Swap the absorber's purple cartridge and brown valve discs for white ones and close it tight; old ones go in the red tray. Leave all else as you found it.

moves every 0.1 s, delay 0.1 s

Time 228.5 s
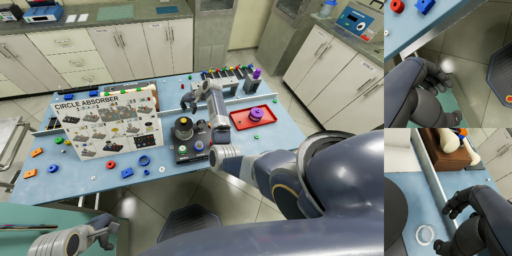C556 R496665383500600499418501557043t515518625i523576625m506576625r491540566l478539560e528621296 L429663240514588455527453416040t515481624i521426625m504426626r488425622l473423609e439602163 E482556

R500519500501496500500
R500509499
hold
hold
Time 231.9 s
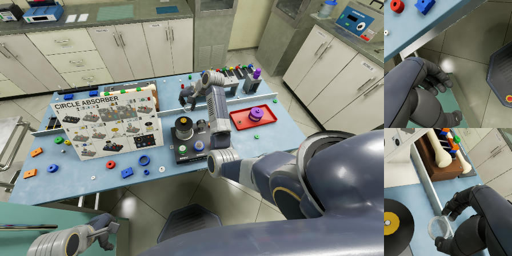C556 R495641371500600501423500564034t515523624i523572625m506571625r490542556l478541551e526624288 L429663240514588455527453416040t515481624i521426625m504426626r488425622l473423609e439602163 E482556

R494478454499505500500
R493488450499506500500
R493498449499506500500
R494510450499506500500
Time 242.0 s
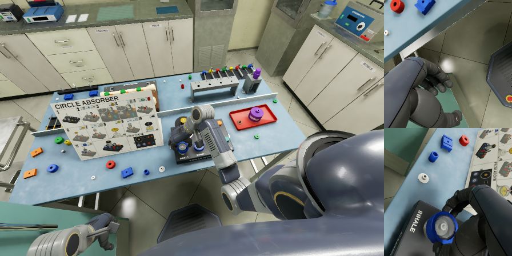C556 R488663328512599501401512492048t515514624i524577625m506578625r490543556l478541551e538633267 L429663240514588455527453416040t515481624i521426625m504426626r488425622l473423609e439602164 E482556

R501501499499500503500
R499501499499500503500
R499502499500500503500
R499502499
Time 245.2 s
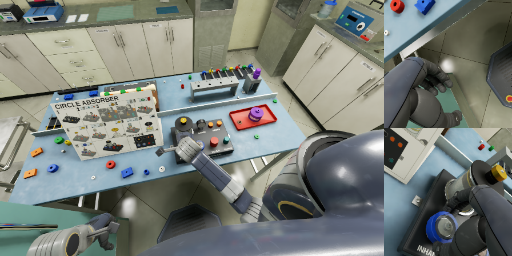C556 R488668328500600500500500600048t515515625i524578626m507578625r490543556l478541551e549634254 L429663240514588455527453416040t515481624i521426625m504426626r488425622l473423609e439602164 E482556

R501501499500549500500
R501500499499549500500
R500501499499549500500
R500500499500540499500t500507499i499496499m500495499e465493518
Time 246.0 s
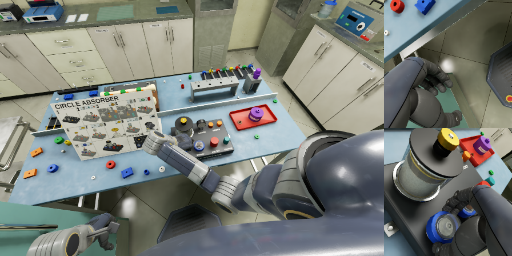C556 R488668328500600500581500559052t515513625i524580626m506580625r490543556l478541551e529632268 L429663240514588455527453416040t515481624i521426625m504426626r488425622l473423609e439602164 E482556

R501500500500470500500t501496500m500504500
R501500500500454500500i500503500m500503500
R502499499500448500500t500499500m500501500r500497503l500499501
R502499499500448501500t499500500r500498506l501498505
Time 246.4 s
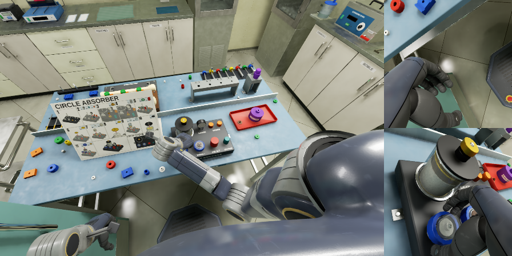C556 R488668328500600499535501594059t516509625i524583626m507584625r490542556l478541551e543634260 L429663240514588455527453416040t515481624i521426625m504426626r488425622l473423609e439602164 E482556

R501499499501449501500t499501500r500499505l501499504
R500499500501451501500r500500503l500499503
R500499501501454501500r500500502l500500502
R501500501500457500500r500500502
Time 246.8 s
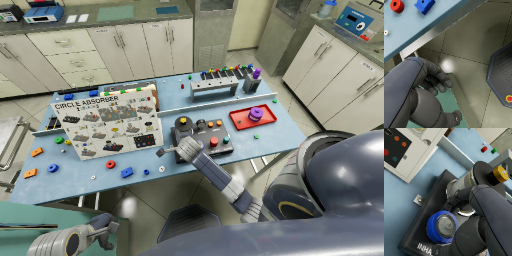C556 R488668328500600499463501593059t515510625i524584626m506583625r490540562l478539556e552634250 L429663240514588455527453416040t515481624i521426625m504426626r488425622l473423609e439602164 E482556

R501499501500458500500r500500502l501500502
R501499500501458501500r500500502
R501500499501457501500r500500502l500500502
R500500500500454500500r500500502l500500502
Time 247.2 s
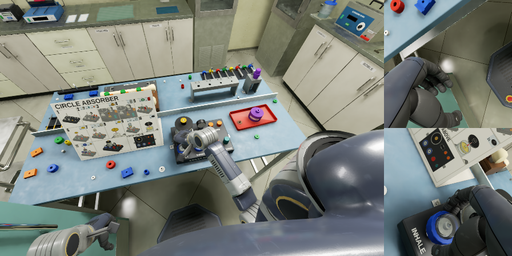C556 R488668328500600500415500553059t515510625i524584626m506583625r490540565l479539558e548634251 L429663240514588455527453416040t515481624i521426625m504426626r488425622l473423609e439602164 E482556

R500500500500451500500
R500499500500449500500i500499500
R500499500500448500500
R500499499500447500500
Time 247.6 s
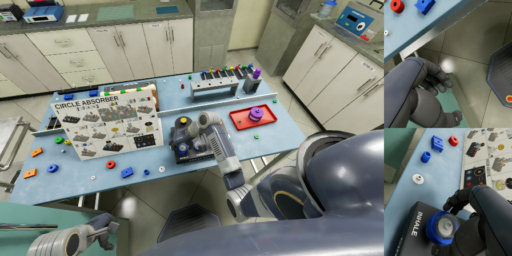C556 R488668328500600500402500481058t515510625i524583626m506583625r490540566l479539559e538633267 L429663240514588455527453416040t515481624i521426625m504426626r488425622l473423609e439602164 E482556

R501499499500454500500t500505500i500495500m500495500
R501499499500475500500
R501500499500494500500i500495500m500495500
R501500499500502500500t500499500i500494500m500495500
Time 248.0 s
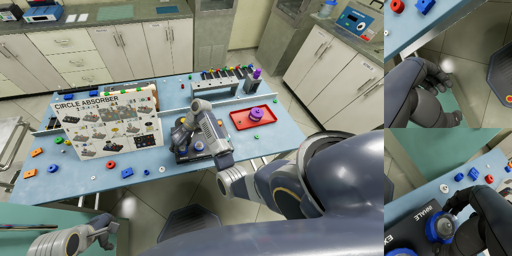C556 R488667328500600500418500442051t515513625i524579626m506579626r490540566l479539559e534630277 L429663240514588455527453416040t515481624i521426625m504426626r488425622l473423609e439602163 E482556

R501500499500509500500t500503499i499498499m500498499
R501500499500527500500t501509499i499497499m500497499r500500498l500500498
R501500500500543500500t501515498i499495499m500495498r500500497l501500497
R501500499500550500500
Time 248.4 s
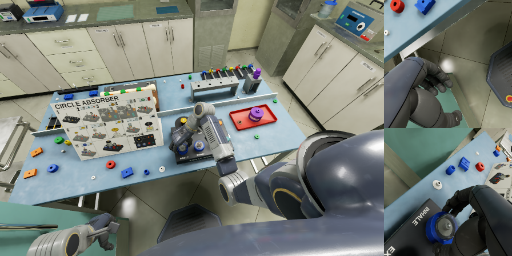C556 R488668328500600500403500476049t515514624i524578625m506578625r490540564l479539558e538633268 L429663240514588455527453416040t515481624i521426625m504426626r488425622l473423609e439602163 E482556

R501500499500551500500i499493500m500493499r500500497l501501498
R501500499500551500500i499493499r500500497l500500498
R501500499501550500500l500500498
R501500499501547500500t502513499r500500497l500500498
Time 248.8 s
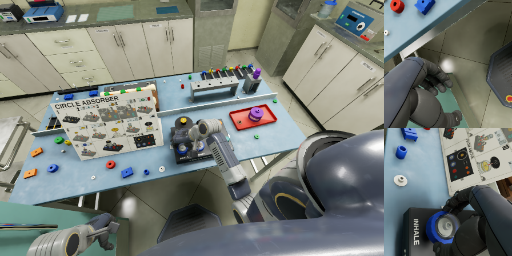C556 R488668328500600500413500550048t514515624i524578625m506578625r491540561l479540555e548634252 L429663240514588455527453416040t515481624i521426625m504426626r488425622l473423609e439602164 E482556

R501500499500544500500
R500500499500543500500r500501497l500501498
R500500499500542500500
R500500499500544499500
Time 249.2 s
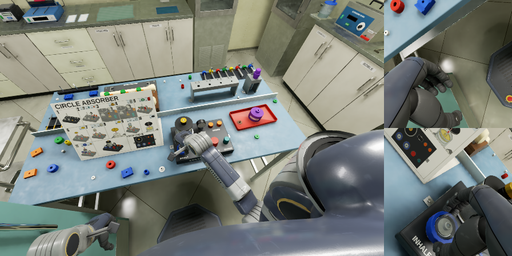C556 R488668328499600500461500592048t515515624i524578625m506578625r491541558l479541552e552634249 L429663240514588455527453416040t515481624i521426625m504426626r488425622l473423609e439602164 E482556

R500500499500548499500r499501499l500501499
R500500499500551499500
R500500499500552499500
R500500499500551499500r500501499l500500499
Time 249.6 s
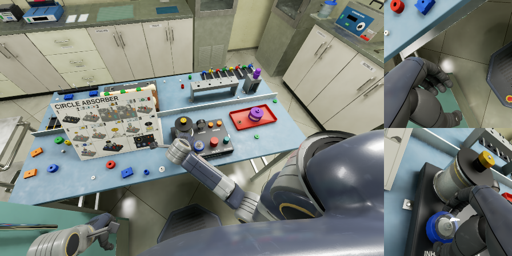C556 R488668328499600500533500594048t514515624i524578625m506578625r490542557l478542552e543634259 L429663240514588455527453416040t515481624i521426625m504426626r488425622l473423609e439602164 E482556

R500500500500551499500
R501499499499543499500t502507499i500496500m500496499e463492521
R500499499499523499500t500501500i500499500m500499500r500499501l500500501
R500499499499508499500t500499500i500502500m500502500
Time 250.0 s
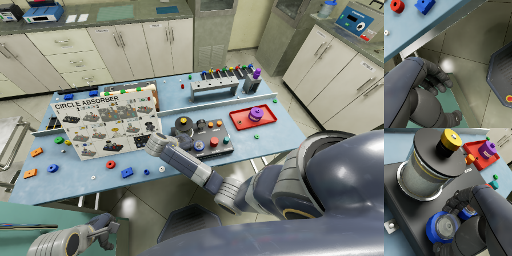C556 R488668328500600501579500561049t514515624i524579625m506579625r490542556l478542551e531632268 L429663240514588455527453416040t515481624i521426625m504426626r488425622l473423609e439602164 E482556

R501499499499503500500t500497500i500503500m500502500
R501500499500492500500t501496500i500504500m500503500
R501500500500471500500m500503500
R502500499500454500500
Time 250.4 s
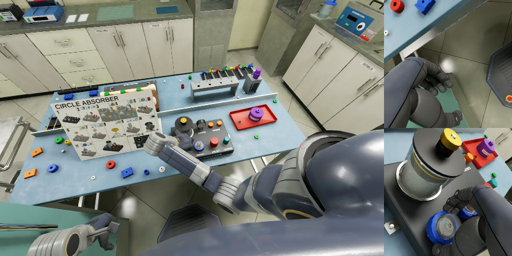C556 R488668328500600500568500574057t514511624i524583625m506583626r490541557l478542552e534633266 L429663240514588455527453416040t515481624i521426625m504426626r488425622l473423609e439602164 E482556

R502499498500448500500m500501500r500499504l501498503
R501499498500448500500l501499503
R501500500500449500500l501498503
R501500500501451500500r500500502l501498503
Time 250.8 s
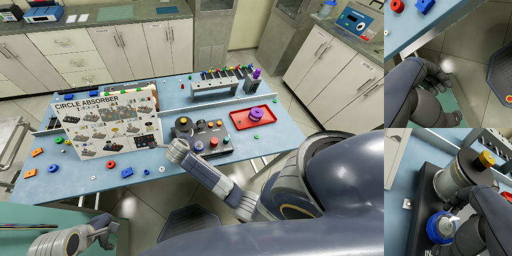C556 R488668328501600499497501600058t515510624i524583625m506582626r490540561l479540555e549634254 L429663240514588455527453416040t515481624i521426625m504426626r488425622l473423609e439602164 E482556

R500499501501455501500r500500502
R500500501500457501500r500500502l500500502
R501500501500458500500r500500502
R501500500500458500500r500500502l500500501
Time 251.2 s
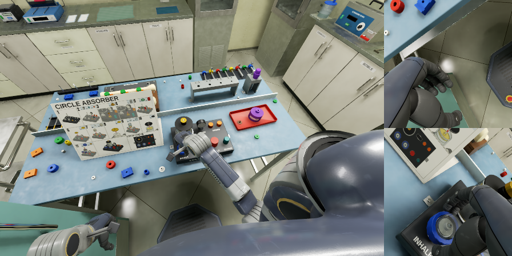C556 R488668328500600500436501577058t515510624i524583625m506583626r490540563l479539558e551634249 L429663240514588455527453416040t515481624i521426625m504426626r488425622l473423609e439602164 E482556

R501500499500456500500i499500500r500500502l500500502
R500499499500453501500r500500502
R500499500500451501500
R500499500500449500500
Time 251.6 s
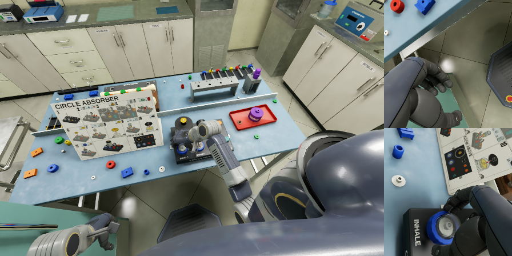C556 R488668328500600500402500519058t515510624i523583625m506584626r490540566l478539560e543634258 L429663240514588455527453416040t515481624i521426625m504426626r488425622l473423609e439602164 E482556

R500500499500447500500
R500500499500447500500
R501499500500454500500t500505500i500495500m500495500
R501499500500475500500
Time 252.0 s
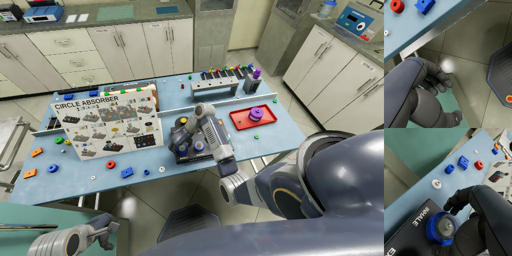C556 R488668328500600500415500447056t515511624i523582625m506582626r490540566l478539560e535631276 L429663240514588455527453416040t515481624i521426625m504426626r488425622l473423609e439602163 E482556

Rt500505500i500495500m500495500
Rt500499500i501500500m500494500
Rt501500500m500499500
Rt501506500i500497500m500498499r500500499l501501499
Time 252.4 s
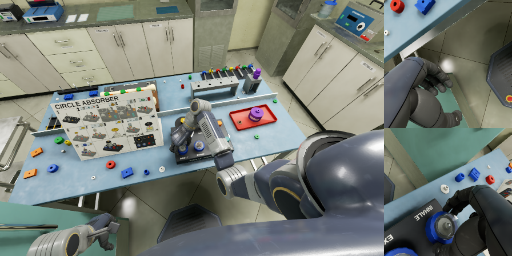C556 R488668328500600500419500442052t515513624i524580625m506578626r490540566l478539560e534630278 L429663240514588455527453416040t515481624i521426625m504426626r488425622l473423609e439602164 E482556

Rt501512499i499495500m500496499r500500497l501501498
R501499499500507500500t501514498i499494499m500494498l501500497
R501500499500528500500i499494499r500500497l501500497
R501500499501547500500t501514498i499492499m500492498r500500497
R501499498501554500500r500500497l500500498
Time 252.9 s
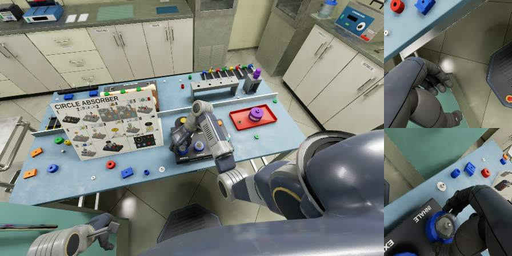C556 R488668328501600500406500467048t515515624i524578625m506578625r490540562l479539556e538633268 L429663240514588455527453416040t515481624i521426625m504426626r488425622l473423609e439602163 E482556

R501499499500554500500r500500497l500500498
R501500499500552501500
R501500499501549501500i499493499r500501497l500501498
R501499499501546500500
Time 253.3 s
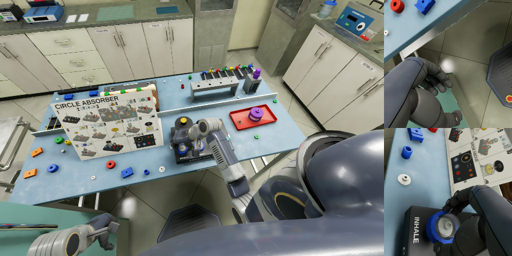C556 R488668328500600500410500544048t514515624i524578625m506578625r491540559l479539554e548634251 L429663240514588455527453416040t515481624i521426625m504426626r488425622l473423609e439602164 E482556

R500500499500543500500
R500500499500542500500r499501499l500501498
R500500499500543499500
R500500499500545499500
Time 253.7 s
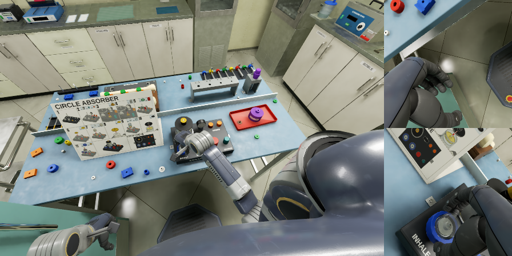C556 R488668328499600499455500589048t514515624i524578625m506578625r490541557l478541552e552634249 L429663240514588455527453416040t515481624i521426625m504426626r488425622l473423609e439602164 E482556

R500500499500548499500t503513498r500501499l500501500
R500500499500552499500
R500499499500555499500
R500499500500556499500e457496531
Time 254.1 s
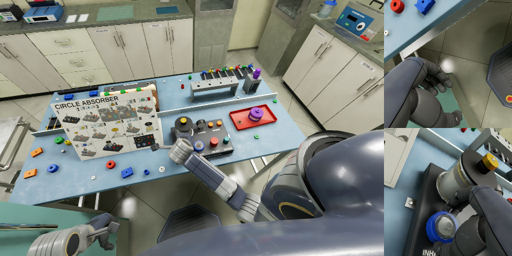C556 R488668328499600500527501596048t515515624i524578625m506578625r490542556l478542551e543634260 L429663240514588455527453416040t515481624i521426625m504426626r488425622l473423609e439602164 E482556

R500499500500556499500
R500499499500554499500t501512499i499494500m500494499r500501499
R500499499499538499500t501505500i500498500m500498500r500501500
R500499499499517499500t500499500i500501500m500501500r500499500
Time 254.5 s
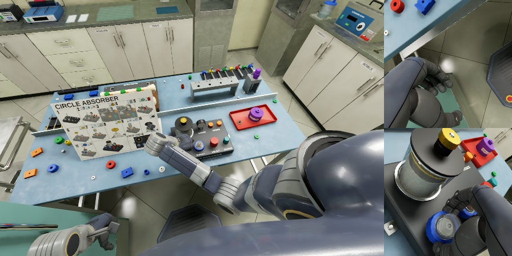C556 R488668328500600501588500548048t514515624i524578625m506578625r490543556l478542551e526631270 L429663240514588455527453416040t515481624i521426625m504426626r488425622l473423609e439602164 E482556

R500499499499505500500t501498500i500502500m500502500r500499500
Rt501497500i500503500m500503500
R501499500500484500500t500496500i500503500m500503500
R501500500500462500500t500497500
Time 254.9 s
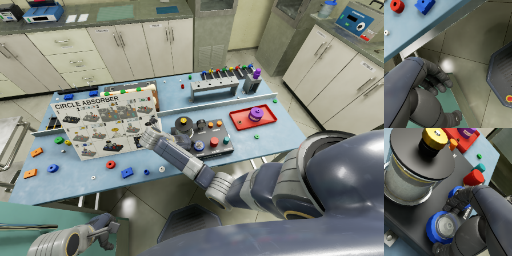C556 R488668328499600500590500543054t515512624i524581625m506581625r490542556l478542551e527631270 L429663240514588455527453416040t515481624i521426625m504426626r488425622l473423609e439602164 E482556

R502500499500450500500r500500501l500500501
R502499499500447500500m500501500r500499504l501498503
R501499498500447500500l501497504
R501500499501447500500r500499507l500499504
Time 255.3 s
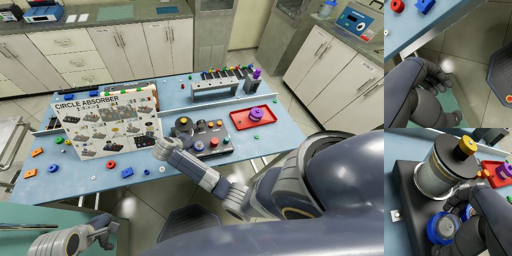C556 R488668328500600499538501593058t515510624i524583625m506583625r490541559l478541553e544634259 L429663240514588455527453416040t515481624i521426625m504426626r488425622l473423609e439602164 E482556

R501500500501450500500t500501500l500500503
R501499500501454501500r500500504l500500503
R500499501500456501500r500500502
R501500501500457500500
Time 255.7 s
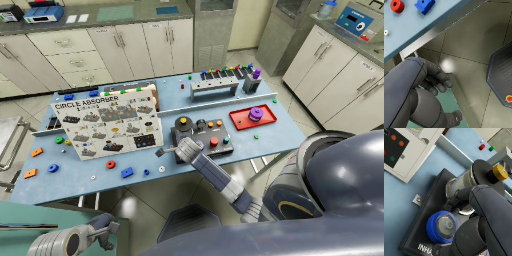C556 R488668328500600500466500594058t515510624i524583625m506583625r490541565l478540558e552634249 L429663240514588455527453416040t515481624i521426625m504426626r488425622l473423609e439602164 E482556

R501500501500457500500l501500501
R501500500500457500500
R500500499500456500500
R500500499500453500500l500500501
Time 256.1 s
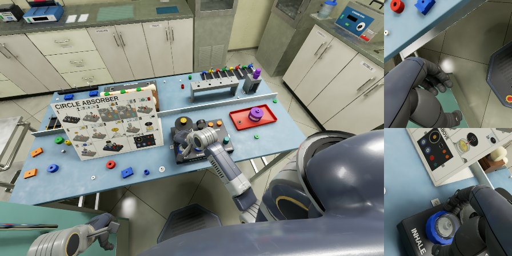C556 R488668328501600500417501555058t515510624i524583625m506583625r490540566l479539559e547634252 L429663240514588455527453416040t515481624i521426625m504426626r488425622l473423609e439602164 E482556

R500500500500450501500
R500500500500448501500
R500499499500447500500
R501499499500446500500
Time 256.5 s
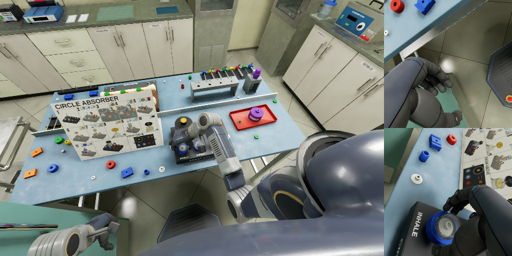C556 R488668328500600500401500483058t515510624i524583625m506583625r490540566l479539560e537633269 L429663240514588455527453416040t515481624i521426625m504426626r488425622l473423609e439602164 E482556

R501499500500447500500
R501499500500460500500t500505500i500495500m500495500
R501499499500482500500
Rt500505500i500495500m500495500
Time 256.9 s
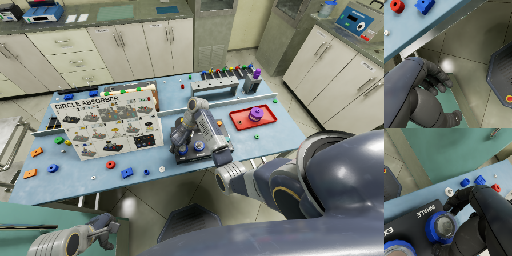C556 R488668328500600500432500426053t515513624i524580625m506581626r490540566l479539560e533628282 L429663240514588455527453416040t515481624i521426625m504426626r488425622l473423609e439602163 E482556

R501500498501502500500t500499500i499500500m500495500
R501500499500514500500t501502500i499499500m500499500
R501500499500534500500t501508500i499496500m500497499r500500499l500500499
R501500500500547500500t501514498i500494499m500495498r500500497l500500497
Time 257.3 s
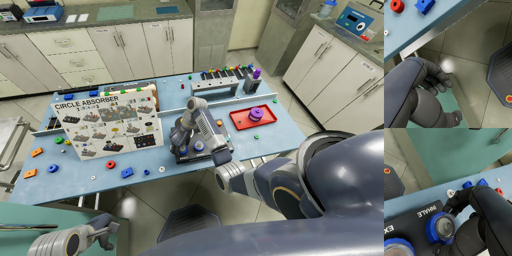C556 R488668328500600500422500437051t515513624i524579626m506578626r490540566l479539559e535631277 L429663240514588455527453416040t515481624i521426625m504426626r488425622l473423609e439602163 E482556

R501500499500551500500t501514498i500494499m500494498l501500497
R501500499500552500500t502514498i499493499m500493498r500500497
R501500499500552500500i499492499r500500497l501501498
R501500499501550500500m500493499l500500498
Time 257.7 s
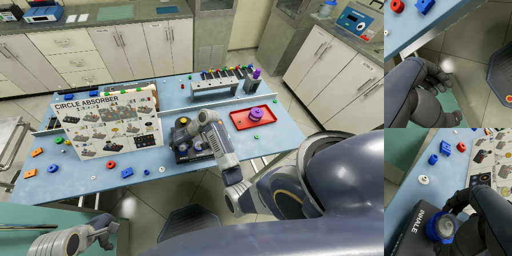C556 R488668328500600499400500509048t514515624i524578625m506578625r490540562l479540556e543634258 L429663240514588455527453416040t515481624i521426625m504426626r488425622l473423609e439602164 E482556

R500500499501548500500r500500497l500500498
R500500499500545500500l500500498
R500500499500543500500r500501497l500501498
R500500499501542500500
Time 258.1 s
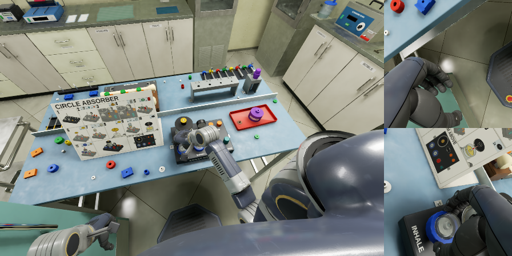C556 R488668328500600499430501571048t515515624i524578625m506578625r490540559l479540554e551634249 L429663240514588455527453416040t515481624i521426625m504426626r488425622l473423609e439602164 E482556

R500500498501543500500l500501498
R500500499500544500500r499501498
R500500499500546499500
R500500499500549499500
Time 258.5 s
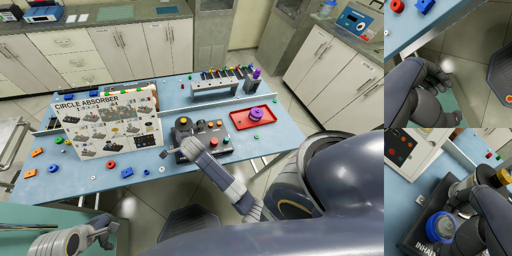C556 R488668328499600500488500599048t515515624i524578625m506578625r490542556l478541551e550634253 L429663240514588455527453416040t515481624i521426625m504426626r488425622l473423609e439602164 E482556

R500500499500552500500
R500500500500553500500
R500500500499552499500e455494528
R500499500499552499500
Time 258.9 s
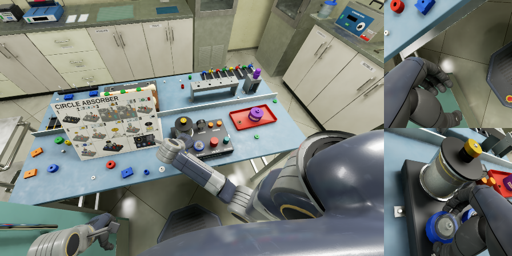C556 R488668328499600501560500580048t514514624i524578625m506577625r490542556l478541551e535633265 L429663240514588455527453416040t515481624i521426625m504426626r488425622l473423609e439602164 E482556

R499499499499543500500t502508499i500496499m500497499r500501500
R500499499499524500500t500501500i500501500m500499500r500500499
Rt500499500i500502500m500501500r500499500
Rt501498500i500503500m500503500r500499500
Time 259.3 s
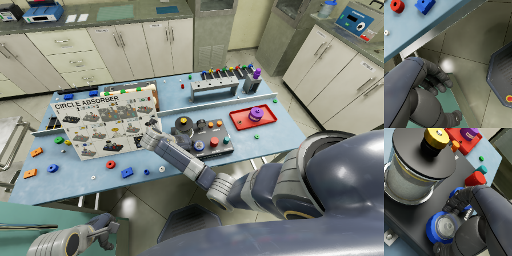C556 R488668328500600501591500541050t514514624i524579625m506578625r490542556l478541551e525630270 L429663240514588455527453416040t515481624i521426625m504426626r488425622l473423609e439602163 E482556

Rt501497500i500503500m500504500
Rt501497500i500503500r500501500
Rm500502500r500500503l500499502
R501500500500491500500r500499504l500498505
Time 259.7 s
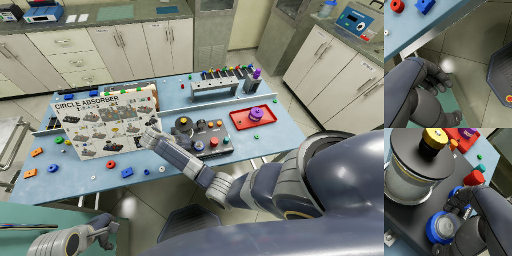C556 R488668328500600500591500541057t515511624i524583625m506582626r490541556l478541551e525630271 L429663240514588455527453416040t515481624i521426625m504426626r488425622l473423609e439602164 E482556

R501500500500470500500m500501500r500499506l500499504
R501500499500454500500
R502500498500448500500r500499503l501500502
R502499498500447500500r500500502
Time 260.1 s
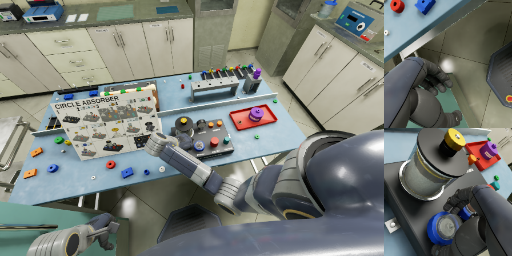C556 R488668328500600500561500579058t515510624i524583625m506583625r490540562l478540556e539634263 L429663240514588455527453416040t515481624i521426625m504426626r488425622l473423609e439602164 E482556

R501499499500448500500r500500502l500500502
R500500500501449501500r500500502l500500502
R501500500501452501500r500500502
R501499501501454501500
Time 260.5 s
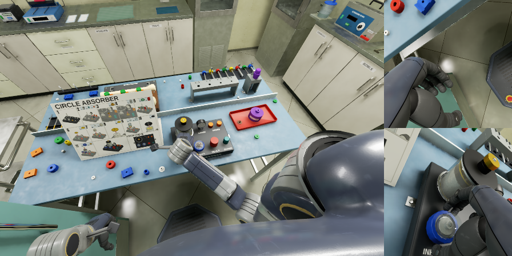C556 R488668328500600500488500599058t515510624i524583625m506582626r490540565l478540558e551634251 L429663240514588455527453416040t515481624i521426625m504426626r488425622l473423609e439602164 E482556

R501500501500456500500l501500501
R501500501500458500500
R500500500500457500500
R500500499500455500500
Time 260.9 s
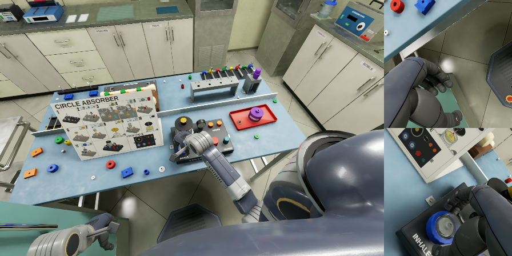C556 R488668328500600500430501572058t515510624i524583625m506583626r490540566l479539559e550634250 L429663240514588455527453416040t515481624i521426625m504426626r488425622l473423609e439602164 E482556

R501499499500453501500
R501499500500451501500
R500500500500448500500
R500500500500447500500
